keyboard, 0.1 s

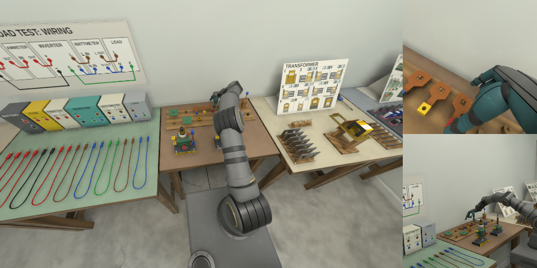R 68 559 682, -38 92 -6, -15 0 99, 56, tips 13 -8 104, 12 85 105, 5 37 62. Base. Head -10 52. Camera 614, 0 79 61, 100 0 0

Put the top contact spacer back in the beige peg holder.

> d4 r1 s11 x10 thumb 0 5 0 index 0 -5 0
